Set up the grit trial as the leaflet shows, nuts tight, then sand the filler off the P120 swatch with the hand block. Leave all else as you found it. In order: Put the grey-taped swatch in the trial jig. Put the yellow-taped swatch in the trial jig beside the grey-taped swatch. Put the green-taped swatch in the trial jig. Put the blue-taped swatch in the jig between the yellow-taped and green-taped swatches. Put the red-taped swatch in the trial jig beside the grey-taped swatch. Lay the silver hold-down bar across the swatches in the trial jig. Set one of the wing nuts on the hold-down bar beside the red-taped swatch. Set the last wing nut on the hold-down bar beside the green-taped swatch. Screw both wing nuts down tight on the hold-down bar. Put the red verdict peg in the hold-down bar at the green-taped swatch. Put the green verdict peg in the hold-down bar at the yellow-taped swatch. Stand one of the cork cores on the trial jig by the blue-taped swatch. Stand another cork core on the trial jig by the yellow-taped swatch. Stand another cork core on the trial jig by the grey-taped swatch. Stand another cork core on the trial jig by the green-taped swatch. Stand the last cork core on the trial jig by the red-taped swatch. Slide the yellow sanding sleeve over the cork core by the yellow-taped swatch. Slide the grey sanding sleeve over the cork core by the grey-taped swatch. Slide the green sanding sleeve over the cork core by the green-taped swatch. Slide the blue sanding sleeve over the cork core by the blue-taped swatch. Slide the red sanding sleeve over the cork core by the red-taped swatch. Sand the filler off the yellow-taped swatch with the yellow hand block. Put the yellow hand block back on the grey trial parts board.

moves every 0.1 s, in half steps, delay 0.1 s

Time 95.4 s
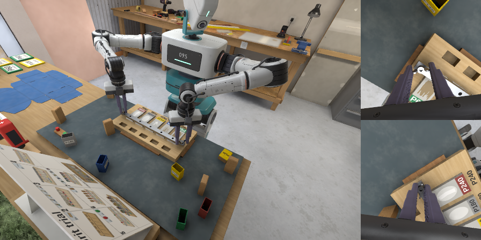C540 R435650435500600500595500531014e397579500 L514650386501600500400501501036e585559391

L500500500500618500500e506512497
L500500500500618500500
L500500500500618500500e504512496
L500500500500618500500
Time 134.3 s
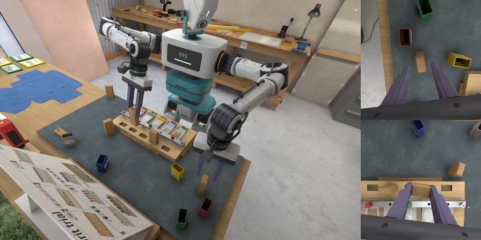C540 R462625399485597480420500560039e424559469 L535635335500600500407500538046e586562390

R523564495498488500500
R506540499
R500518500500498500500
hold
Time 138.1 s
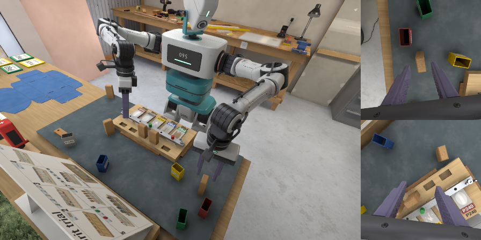C540 R446624402494599489490511599064e416560476 L534635336500600500407500538046e587562390

R443516509503580488500
R442518511505580489500e486506513
R440520511507578491500
R436524511507574493500
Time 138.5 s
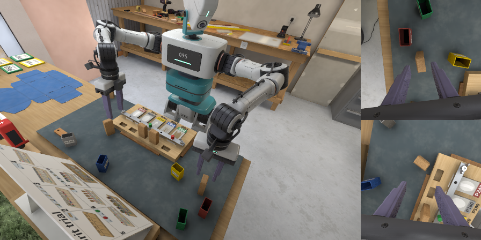C540 R433628404498600496549505587064e413562479 L534635336500600500407500538046e587562390

R443530509507560495500
R461534508504542496500
R479528504502524500500
R492514501
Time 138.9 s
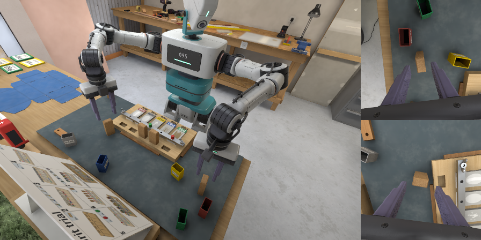C540 R424635406500600500576500565064e411566480 L534635336500600500407500538046e587562390

hold
hold
R500522500
R500544500500498498500
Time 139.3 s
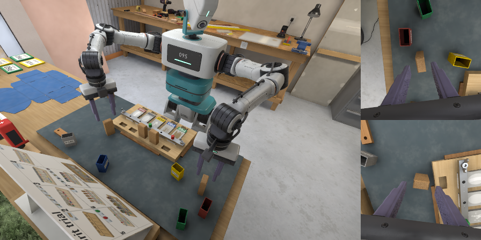C540 R424636406499600500576501565064e411567480 L534635336500600500407500538046e587562390

R500546502e496516500
R500536500
R502524500
R502516500500500500460
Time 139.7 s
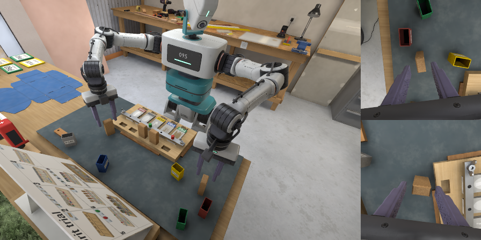C540 R424645406500600500575500566064e410570479 L534635336500600500407500538046e587562390

R500508500500500500460
R500504500500500500460
R500502500500500500460
R500500500500500500461
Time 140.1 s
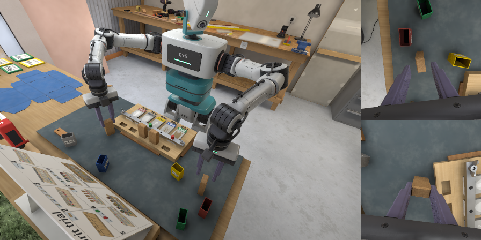C540 R424646406500600500575500566039e410571479 L534635336500600500407500538046e587562390

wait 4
R502478500
R506456501500494500500
R516448500500468500500
R528454501500440500500
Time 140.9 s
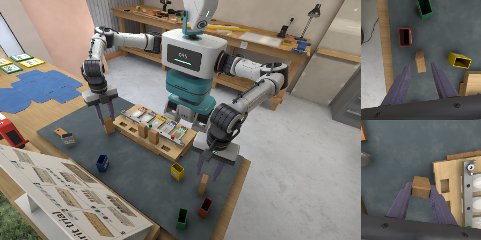C540 R425640406500600500572500569039e410568480 L534635336500600500407500538046e587562390

R536464502500426500500e508482497
R538478502500422500500e509486495
R540488503500420500500
R540494503502420500500
